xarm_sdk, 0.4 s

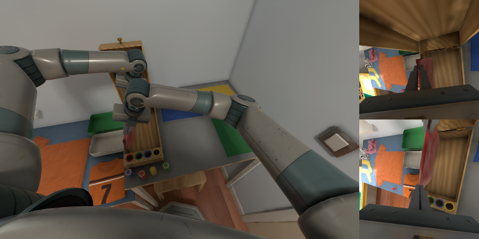R 414 307 163, -4 44 -90, 36 -84 -42, 2. L 592 382 163, -4 44 -90, 36 -84 -42, 8. Base. Head 10 52. Camera 131 16 675, 60 10 -79, 17 -98 0
right.set_servo_cartesian([414.0, 306.8, 163.0, -155.0, -7.1, 19.7])
right.set_gripper_position(15)
left.set_servo_cartesian([591.7, 382.3, 162.8, -155.0, -7.2, 19.7])
left.set_gripper_position(52)
base.move(0.0, 0.0, 0.0)
head.move(10.0, 52.0)

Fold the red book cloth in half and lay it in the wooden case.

right.set_servo_cartesian([411.3, 306.5, 151.9, -155.0, -7.1, 19.8])
right.set_gripper_position(12)
left.set_servo_cartesian([589.2, 381.9, 151.5, -155.0, -7.3, 19.7])
left.set_gripper_position(50)
base.move(0.1, -0.1, 0.0)
head.move(9.8, 51.9)
